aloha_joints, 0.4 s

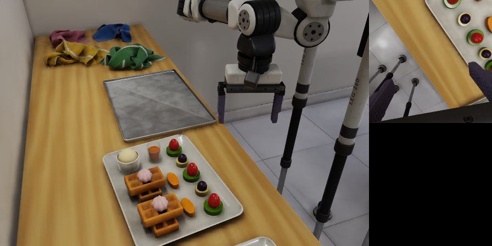R joints 10 102 -77 111 -75 97 24, 544 328 179, 1 0 -100, 98 -18 1, 110. Torso joints 636. Base. Camera 799 929 583, -15 -82 -55, -98 19 -2
[0.171, 1.777, -1.351, 1.937, -1.308, 1.698, 0.417, 1.00, 0.636, 0.000, 0.000, 0.000]

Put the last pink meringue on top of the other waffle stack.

[0.177, 1.771, -1.355, 1.957, -1.306, 1.692, 0.430, 1.00, 0.636, 0.000, 0.000, 0.000]
